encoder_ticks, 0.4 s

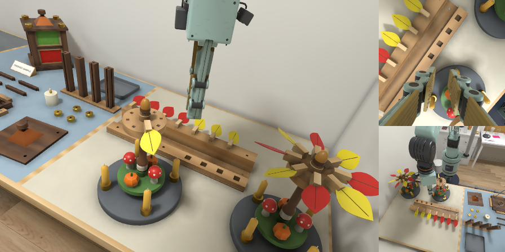R joints 5 28 98 -2 54 58, 776 -74 219, 0 -3 -100, -88 -47 1, 26. Torso joints 18. Camera 303 -232 512, 77 26 -58, 42 -90 15
2104,2365,3168,2024,2657,2711,26,18

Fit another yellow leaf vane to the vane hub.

2071,2399,3214,1936,2449,2432,26,18
